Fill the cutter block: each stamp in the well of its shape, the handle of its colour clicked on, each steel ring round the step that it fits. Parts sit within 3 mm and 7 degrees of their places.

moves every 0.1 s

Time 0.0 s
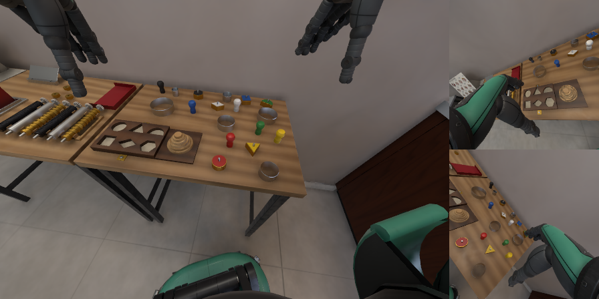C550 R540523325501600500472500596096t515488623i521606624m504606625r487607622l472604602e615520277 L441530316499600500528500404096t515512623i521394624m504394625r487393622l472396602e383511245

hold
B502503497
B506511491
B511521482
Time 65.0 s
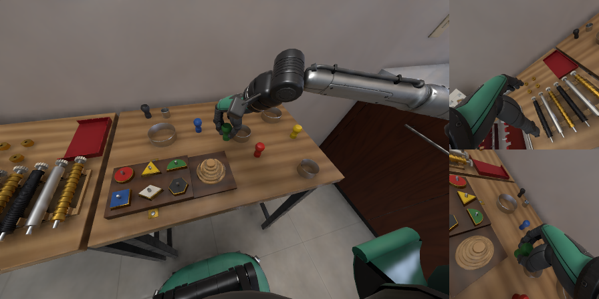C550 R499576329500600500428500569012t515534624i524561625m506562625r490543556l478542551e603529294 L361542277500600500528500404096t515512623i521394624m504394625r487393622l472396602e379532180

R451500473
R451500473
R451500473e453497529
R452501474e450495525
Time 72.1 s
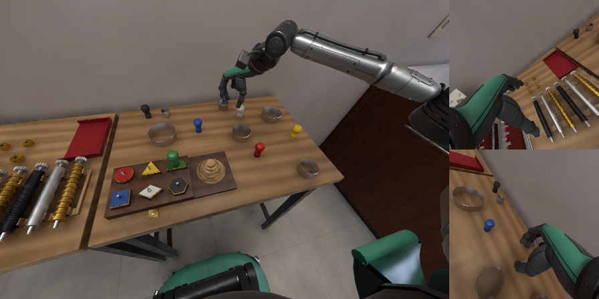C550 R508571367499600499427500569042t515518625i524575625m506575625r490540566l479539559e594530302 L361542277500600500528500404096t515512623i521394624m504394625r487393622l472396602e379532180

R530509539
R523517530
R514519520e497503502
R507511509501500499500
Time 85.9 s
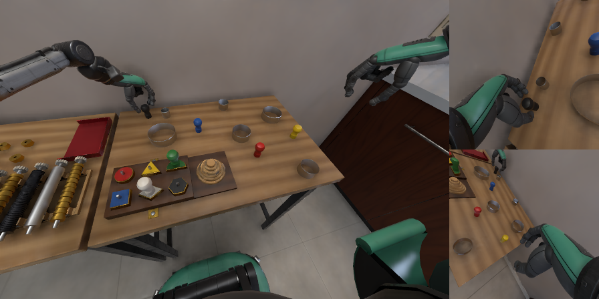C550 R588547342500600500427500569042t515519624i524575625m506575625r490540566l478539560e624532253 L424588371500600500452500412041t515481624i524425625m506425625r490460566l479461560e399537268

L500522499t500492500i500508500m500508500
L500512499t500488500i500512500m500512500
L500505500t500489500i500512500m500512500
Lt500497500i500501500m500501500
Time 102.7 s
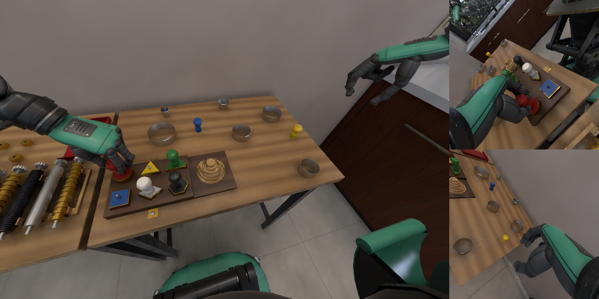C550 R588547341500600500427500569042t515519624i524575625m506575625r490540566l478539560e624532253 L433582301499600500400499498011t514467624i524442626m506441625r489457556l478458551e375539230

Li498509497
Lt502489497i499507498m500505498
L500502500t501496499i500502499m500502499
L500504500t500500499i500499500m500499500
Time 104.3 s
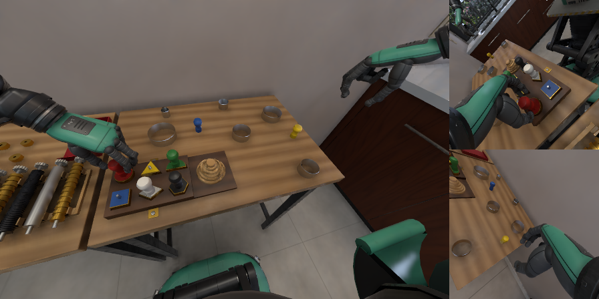C550 R585550343500600500427500569042t515519624i524575625m506575625r490540566l478539560e624532254 L434579301499600500400499498042t515482624i524424625m506425625r490459563l478460557e375537230

R476537513 L487472496500493500500r500500502l501500502
R476545513e500503506 L478482493500487500500r500500502
R475547512e499504509 L471489491500483500500
R475542512 L468491490500482500500l500501501
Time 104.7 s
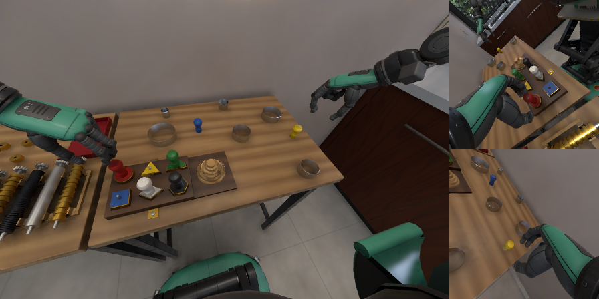C550 R574568349500600500427500568042t515519624i524575625m506575625r490540566l478539560e623532257 L425570298499600500402499480042t515482624i524424625m507425625r490459565l479460559e372534221

R476532512 L467491489500482500500
R480520510 L467490489499481500500
R490508505 L467488490499481500500
R498502501 L468487490500481500500
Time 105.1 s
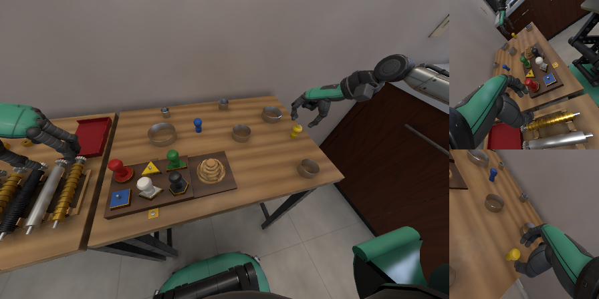C550 R566578352500600500427500568042t515519624i524575625m506575625r490540566l478539560e622532263 L411566294499600499411499454042t515482624i524424625m507425625r490459566l478461559e372531206

L468486489500482500500
L468485489500482500500
L468485489500481500500
L467485490500481501500
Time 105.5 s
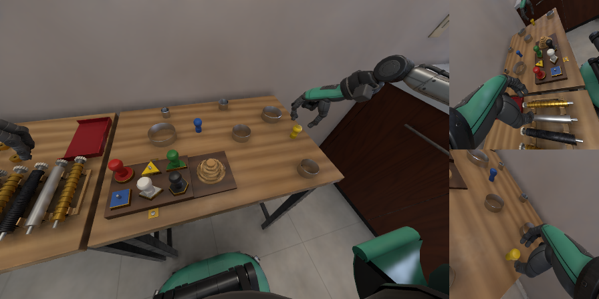C550 R566578352500600500427500569042t515519624i524575625m506575625r490540566l478539560e622532263 L397560289500600499428500430042t515482624i524424625m507425625r490459566l478461559e374529194

L467485490500482501500
L467485489500482500500
L468486489500481500500
L468488489499481500500e504501488
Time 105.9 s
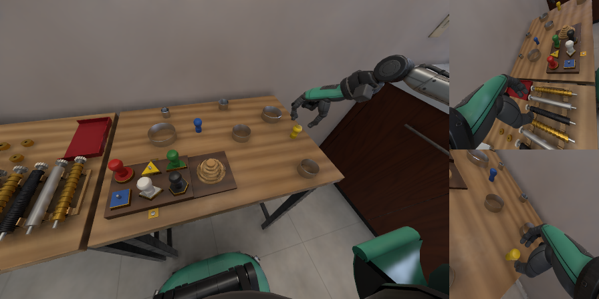C550 R566578352500600500427500569042t515519624i524575625m506575625r490540566l478539560e622532263 L383553284500600500450500413042t515482624i524424625m507425625r490459566l478461559e377527186

L467489490499481500500
L468490490500482500500
L468493489500482501500
L470494490500483501500
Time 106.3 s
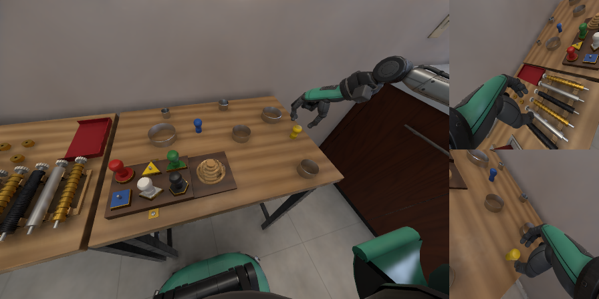C550 R566578353500600500427500569042t515519624i524575625m506575625r490540566l478539560e622532263 L369550279500600499477499403042t515482624i524424625m507425625r490459566l478461559e379528181

L474496492500485500500
L482498494500489500500
L491499497
hold
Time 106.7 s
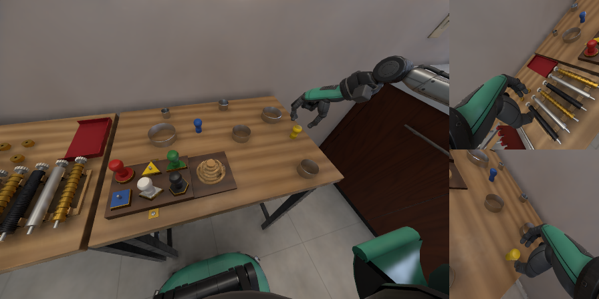C550 R566578353500600500427500569042t515519624i524575625m506575625r490540566l478539560e622532263 L361548277500600499493499400042t515482624i524424625m507425625r490459566l478461559e380527178

L500500500500500501500
hold
hold
R499510500500501499500
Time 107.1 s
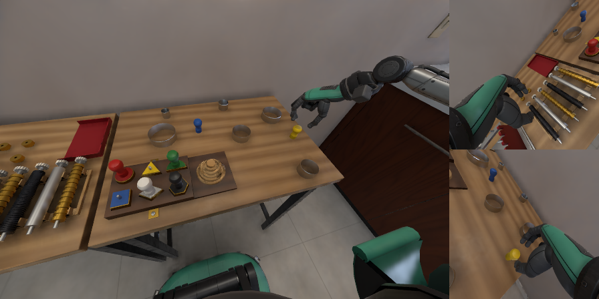C550 R566578353500600500427500569042t515519624i524575625m506575625r490540566l478539560e622532263 L360549277500600499493499400042t515482624i524424625m507425625r490459566l478461559e380527178

R499521500
R500527500
R501527500t500502500i500497500m501497500
R500520500t500508500i500492500m501492500
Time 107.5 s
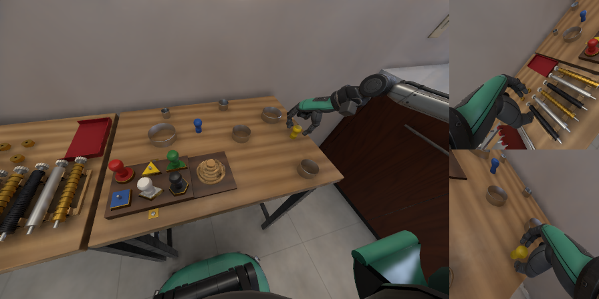C550 R566589353501600500428501569041t515519624i524575625m506574625r490540566l478539560e622532263 L360549277500600499493499400042t515482624i524424625m507425625r490459566l478461559e380527178

R500512500t500511500i500488500m500488500
Rt500510500i500488500m500488500 L500500500
R500501500t500510500i500494500m500494500
Rt500502501i500495500m500495500
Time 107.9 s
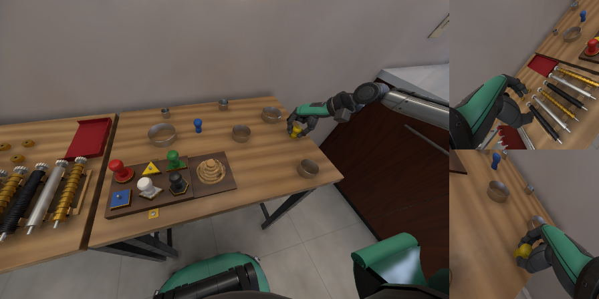C550 R566592353501600500428501569016t515531624i524562626m506561626r490540566l478539560e622532264 L360549277500600499493499400042t515482624i524424625m507425625r490459566l478461559e380527178

Rt500498500i500499500m500499500
Rt500502499i499496499m500497499l501501499
Rt501508497i499496498m500496498r500501498l501500497
Rt501511496i499495498m500495497r500500497l501500497
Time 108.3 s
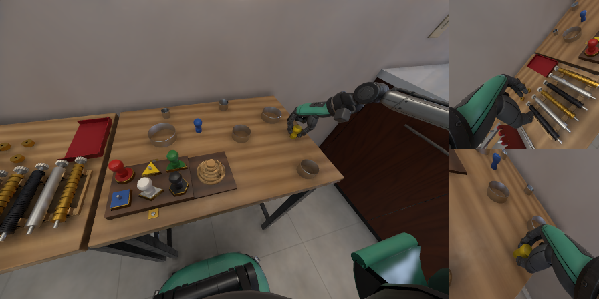C550 R566592353501600500428501569014t515531624i523560625m507559625r490540565l479539559e622532264 L360549277500600499493499400042t515482624i524424625m507425625r490459566l478461559e380527178

Rt501510497r500500497l501500497
Ri499494498m499495498r500500497l501501497
Rr500500497
R500497500r500500497l500500498
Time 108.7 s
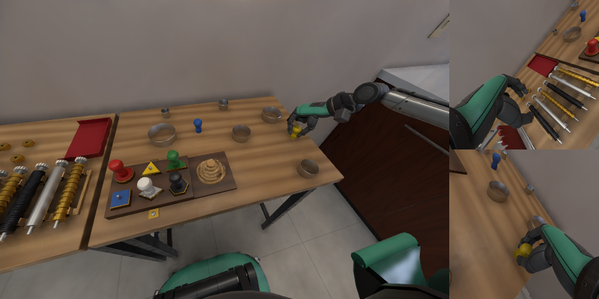C550 R566592353501600500428500569012t515532623i524560625m506558625r490540561l479540555e622532264 L360549277500600499493499400042t515482624i524424625m507425625r490459566l478461559e380527178

R499485499t501510498i499494499r500500497l500500498
R496472498
R489460495r500501498l500501498
R479455492
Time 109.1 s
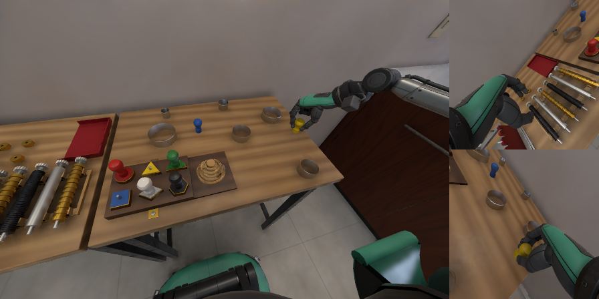C550 R564581352501600500428500569012t515532624i524560626m506558625r490540558l479540553e622531263 L360549277500600499493499400042t515482624i524424625m507425625r490459566l478461559e380527178

R467460488
R458471484t500509497i499494498r500501499l500501499
R452482482
R449491481
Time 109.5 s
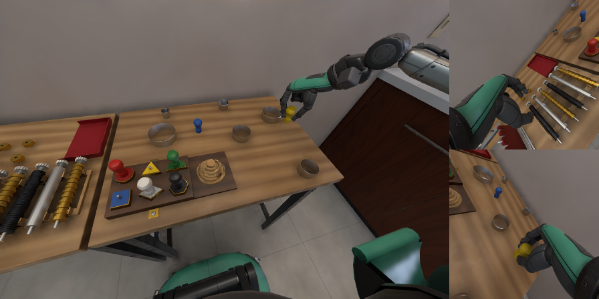C550 R547568345501600500428501569012t515532624i524559626m506558625r490541557l478541551e620530267 L360549277500600499493499400042t515482624i524424625m507425625r490459566l478461559e380527178

R448497480499499501500r499501499
R448499480
R448500480e485495530
R448499480e482492531
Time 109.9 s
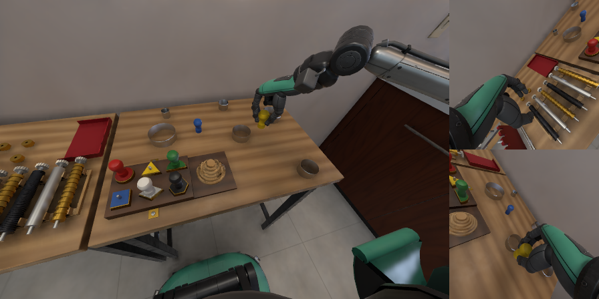C550 R524567336501600500427501569012t515532624i524559626m506558625r490542556l478542551e615529279 L360549277499600499493499400042t515482624i524424625m507425625r490459566l478461559e380527178

R448499480
R448500480
R448501480
R448500480e463492536
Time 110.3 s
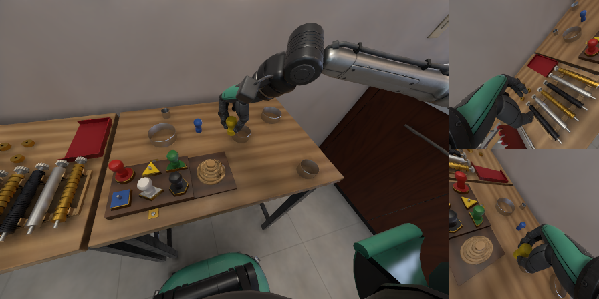C550 R502567327501600500428501569012t515532624i524559626m506558625r490542556l478542551e603526294 L360549277499600499493499400042t515482624i524424625m507425625r490459566l478461559e380527178

R448499480e458489534
R448499480e453491532
R448500480e450492528
R448500480e447493524
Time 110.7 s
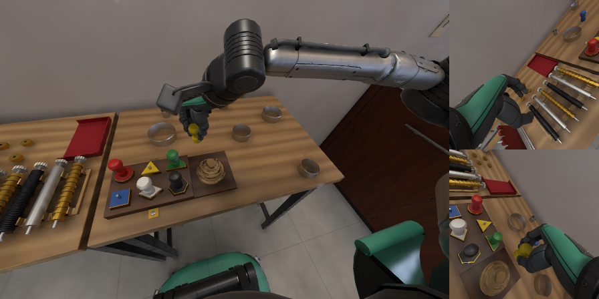C550 R479567318500600500428501569012t515532624i524559626m506558625r490542556l478542551e583522308 L361548276499600499493499400042t515482624i524424625m507425625r490459566l478461559e380527178

R448500480e445492519
R449501480e444494514
R451502481e447496509
R457509482e452501505
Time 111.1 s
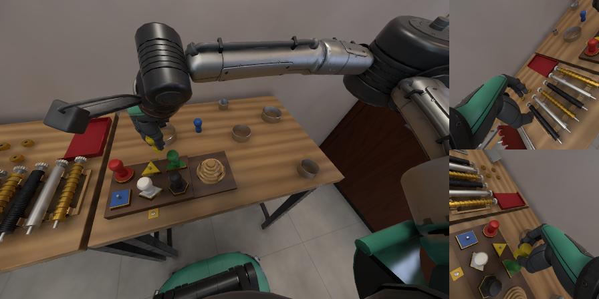C550 R457568310500600500428501569012t515532624i524559626m506558625r490542556l478542551e558519314 L361548277499600499493499400042t515482624i524424625m507425625r490459566l478461559e380527178

R475521489e472508503
R493530497e491514502
R501521501
R502507500
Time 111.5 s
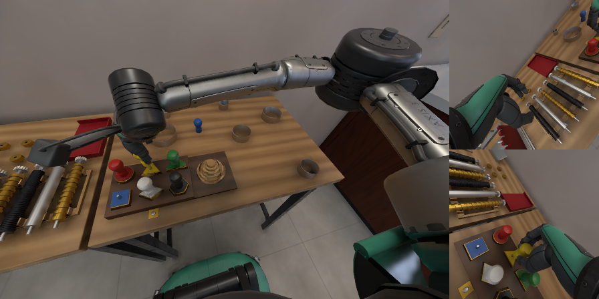C550 R451577307500600500428500569012t515532624i524559626m506558625r490542556l478542551e551523315 L361548277500600499493499400042t515482624i524424625m507425625r490459566l478461559e380527178

R501501500
R500500500501500500500
hold
hold
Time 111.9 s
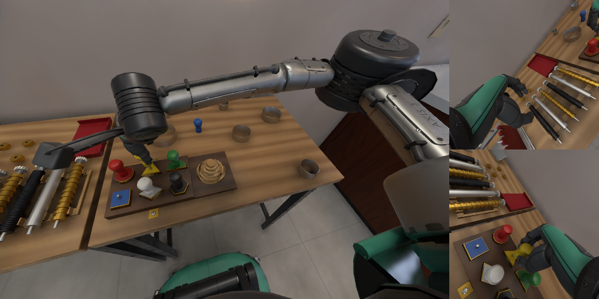C550 R451578307500600500428500569012t515532624i524559626m506558625r490542556l478542551e551524315 L361549277500600499493499400042t515482624i524424625m507425625r490459566l478461559e380527178

R501504500
R500508499
R500510499
R500509500
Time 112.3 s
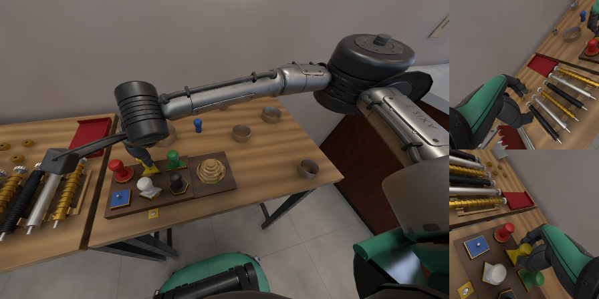C550 R451580307500600500428500569012t515532624i524559626m506558625r490542556l478542551e551525315 L361549277500600499493499400042t515482624i524424625m507425625r490459566l478461559e380527178

R501509500
R501508500
R500505500
hold
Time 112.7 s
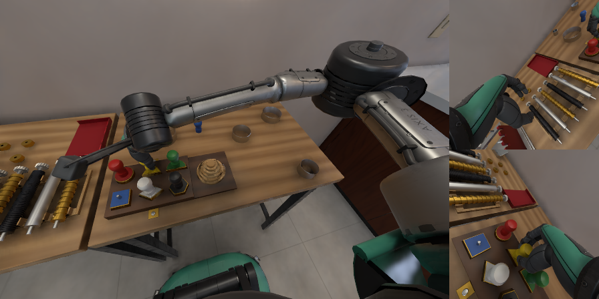C550 R451584307500600500428499569012t514532624i524559626m506558625r490542556l478542551e551527315 L360549277500600499493499400042t515482624i524424625m507425625r490459566l478461559e380527178

Rt502510498i499494498m500496499r500501499
hold
Rt502513496i499492497m500495498r500501500
R500503500t503521492i498489496m500492496
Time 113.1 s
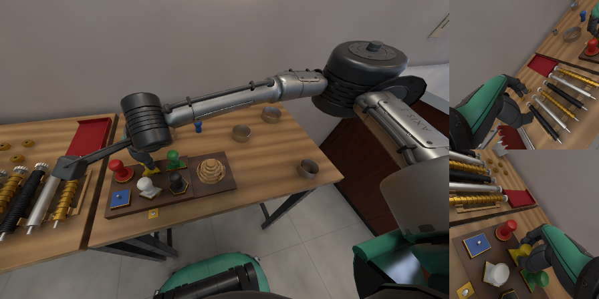C550 R451584307500600500428499569012t515532624i524559625m506558625r490543556l478542551e551527315 L360549277500600499493499400042t515482624i524424625m507425625r490459566l478461559e380527178

R500505500t503524491i498487495m500490495
R500508500
R500510500
R501512499499500499500
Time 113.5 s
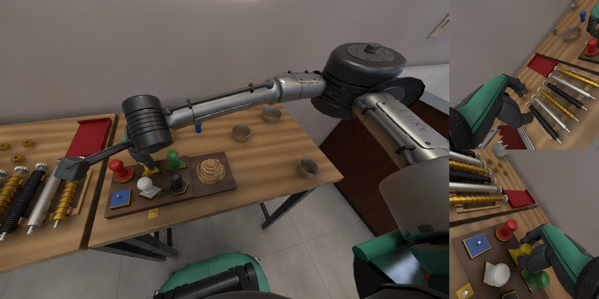C550 R450584307499600501428499569011t514533624i524558625m506558625r490543556l478542551e550528316 L360549277499600499493499400042t515482624i524424625m507425625r490459566l478461559e380527179

R501514500i497488495m499489494
hold
R501513500
hold
hold
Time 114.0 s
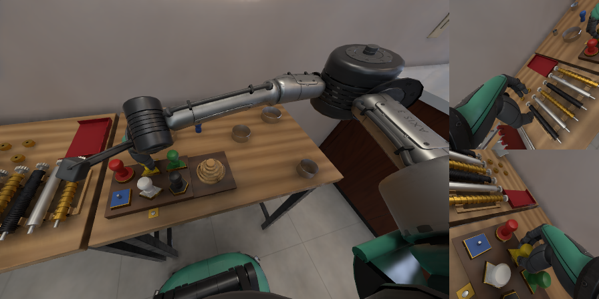C550 R450585307499600501428499569011t513532624i524558625m506558624r490543556l478542551e550528316 L360549277499600499493499400042t515482624i524424625m507425625r490459566l478461559e380527179

R501506500
R501500500e499495500
R501496500
R501492500
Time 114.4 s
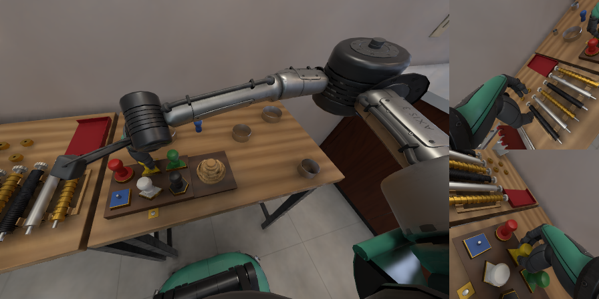C551 R451583306500600500428500569011t514533624i524558625m506558625r490543556l478542551e551526315 L361548276500600499493499400042t515482624i524424625m507425625r490459566l478461559e380527178

R501492500
R500495499
hold
hold
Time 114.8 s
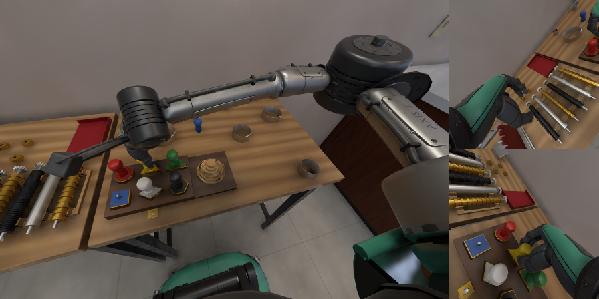C550 R451582307500600500428500569011t514533624i524558625m506558625r490543556l478542551e551525315 L361548276500600499493499400042t515482624i524424625m507425625r490459566l478461559e380527178

R500503500t502517494i498491497m500491496
R500506500t501506498i499497499m500497499
Rt500499500i500501500m500501500
Rt500499500i500501500
